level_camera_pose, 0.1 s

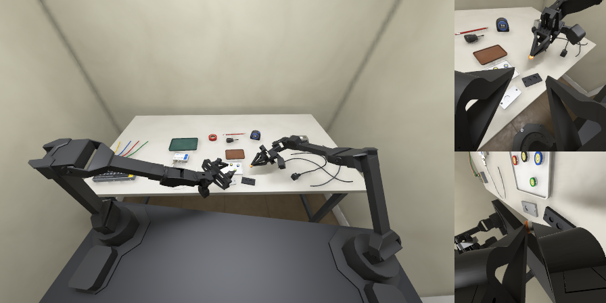R 143 619 546, -79 55 -26, 53 83 15, 8. L 13 527 439, 64 47 61, 67 5 -74, 45. Camera 1511, 0 69 72, 100 0 0
R536655387421555474553583515008 L503632360564547561567505426045

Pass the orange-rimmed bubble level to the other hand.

R538660387422560485560580509004 L503632359564547561567505426045
